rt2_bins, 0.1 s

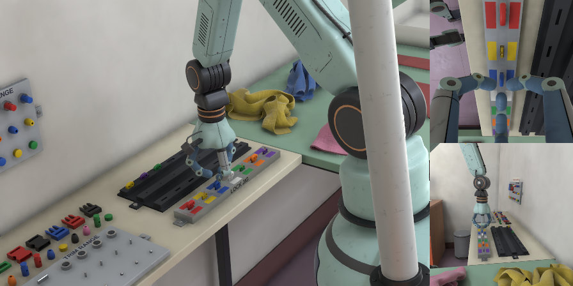R 353 -217 47, 0 0 -100, 69 -73 1, 18, tips 0 -17 133, 14 9 133, -15 9 133. Base. Camera -176 1067 855, 34 -82 -46, -94 -34 -7

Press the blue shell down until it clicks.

0 128 128 127 128 128 128 234 128 132 128 125 126 128 132 126 128 128 128 128
